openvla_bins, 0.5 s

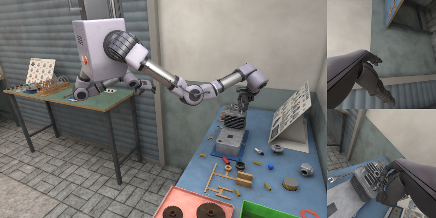R 433 -5 1160, 5 89 46, 4 -46 89, 5, tips 15 31 108, 22 57 110, 5 45 62, -12 43 56, -28 40 50. L -123 -117 1559, -7 40 92, -96 23 -17, 96, tips 15 12 123, 26 -105 124, 5 -106 125, -16 -106 122, -40 -102 103. Base. Camera 707, -6 -91 -42

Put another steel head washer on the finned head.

128 136 131 130 128 128 0 128 128 128 128 128 128 128 128 128 128 128 128 128 128 128 128 128 128 128 128 128 255 128 128 128 128 128 128 128 128 128 128 128 128 128 128 128 128 128 128
